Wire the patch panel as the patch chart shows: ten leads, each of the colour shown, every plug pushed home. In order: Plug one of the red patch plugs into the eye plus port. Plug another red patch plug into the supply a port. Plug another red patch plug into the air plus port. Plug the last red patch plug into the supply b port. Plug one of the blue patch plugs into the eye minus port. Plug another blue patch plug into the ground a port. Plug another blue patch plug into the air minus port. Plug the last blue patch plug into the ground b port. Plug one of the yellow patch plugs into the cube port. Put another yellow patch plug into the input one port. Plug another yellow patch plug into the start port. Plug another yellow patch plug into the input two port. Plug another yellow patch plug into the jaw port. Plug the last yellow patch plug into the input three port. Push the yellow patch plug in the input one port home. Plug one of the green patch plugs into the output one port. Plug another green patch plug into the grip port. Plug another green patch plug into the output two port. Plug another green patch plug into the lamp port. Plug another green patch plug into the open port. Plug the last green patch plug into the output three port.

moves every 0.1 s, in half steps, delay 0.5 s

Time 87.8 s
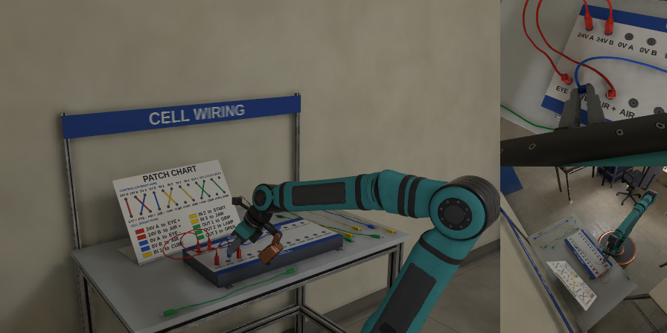C514 R476655594447581524542500591011

hold
R503500499
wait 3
R500498500
R501500503
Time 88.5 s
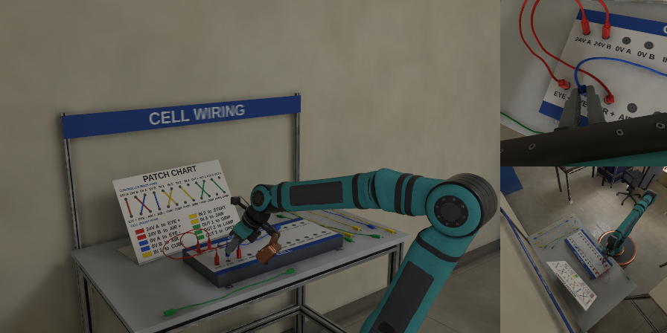C514 R475655595447581525542500591011

R501504503
R500508500
R501512498
R501512498
hold
R502506501
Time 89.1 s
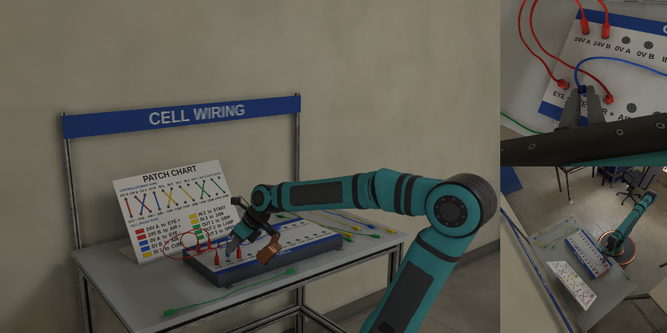C514 R475655595447581525542500591011

hold
hold
hold
R500506500
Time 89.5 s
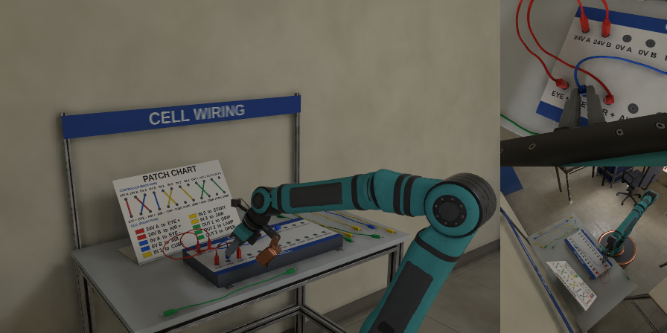C514 R475657595446581525542500591011

R500512500
R500518500
R500520500
R500518500
hold
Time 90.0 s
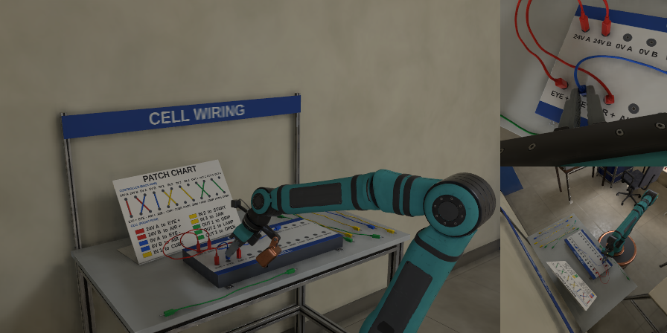C514 R475657595446581525542500591011

hold
hold
hold
R500504500
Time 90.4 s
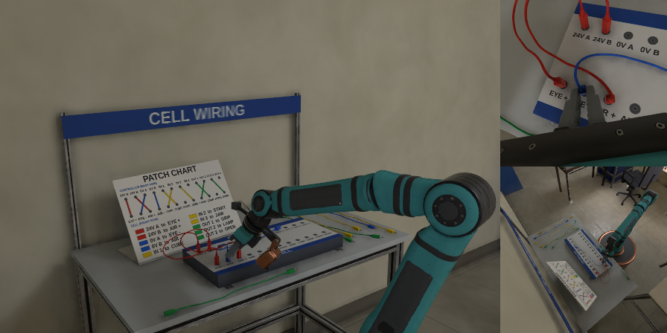C514 R475659595446580525542500591011

R500496500
hold
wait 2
R502496501502500501514
R502498501502500501512
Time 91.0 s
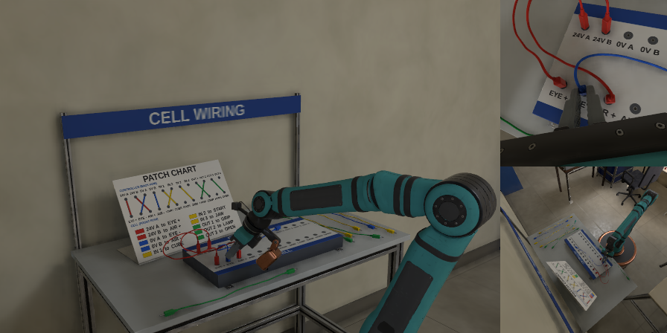C514 R475659595446581525542500591011

hold
R501500498
hold
hold
